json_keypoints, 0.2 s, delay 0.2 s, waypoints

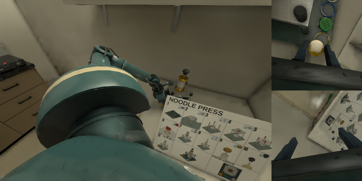R 407 -91 360, 0 0 -100, 0 100 0, 110. L 434 414 68, 43 -23 -87, -46 -89 1, 42. Base. Head 66 42. Camera 63 77 587, 30 69 -66, 92 -40 0
{"right": {"points": [407.0, -90.6, 479.6, 407.1, -155.6, 359.6, 407.3, -25.6, 359.6]}, "left": {"points": [382.0, 442.3, 172.6, 419.6, 386.6, 68.5, 448.5, 441.8, 68.0]}, "base": [0.0, 0.0, 0.000], "head": [1.159, 0.726]}

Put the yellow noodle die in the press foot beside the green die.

{"right": {"points": [407.1, -90.6, 480.8, 407.1, -155.6, 360.8, 407.2, -25.6, 360.7]}, "left": {"points": [397.6, 417.6, 156.1, 437.8, 365.4, 52.5, 462.1, 411.7, 51.8]}, "base": [-0.7, -0.3, 0.000], "head": [1.156, 0.726]}
